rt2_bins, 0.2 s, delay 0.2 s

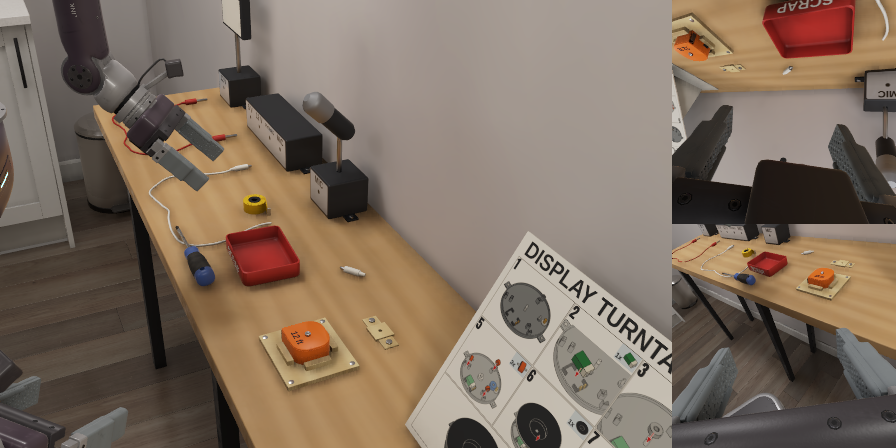R 278 -226 1043, 38 83 -41, 90 -43 -5, 94. L 379 278 1058, 73 -13 -67, 17 98 0, 94. Base. Camera 490 -781 1589, 8 85 -52, 100 -8 1

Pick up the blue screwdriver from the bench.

0 129 127 127 128 128 128 0 129 127 128 128 128 128 0 152 104 149
